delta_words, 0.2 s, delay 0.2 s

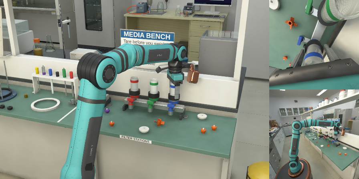R 197 672 1551, 0 100 0, -23 0 97, 68. Camera 796, 0 38 92, 100 1 0

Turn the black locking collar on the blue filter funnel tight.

R right 1 cw 23 close 38
